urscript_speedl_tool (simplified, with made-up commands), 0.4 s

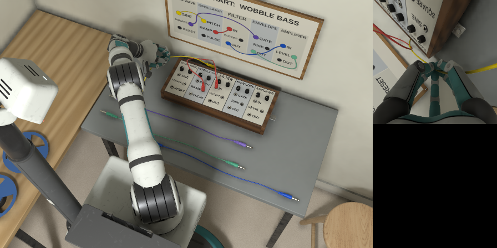R -129 1460 1110, 66 70 29, -58 21 79, 3, tips 0 -9 146, 9 -3 146, 6 9 146, -5 7 145, -9 -3 145. Base. Camera 2347, -3 88 48, 100 3 0

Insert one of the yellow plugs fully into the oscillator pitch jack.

speedl(in_tool([-0.010, 0.015, -0.045, 0.00, 0.00, 0.00]), a=5)
rq_move(255)
set_thumb([0.000, 0.001, -0.002])
set_index([0.001, -0.001, -0.001])
set_middle([0.001, -0.001, -0.001])
set_ring([0.000, 0.002, -0.001])
set_little([-0.001, 0.000, 0.001])
set_base([0.000, 0.000, 0.000])
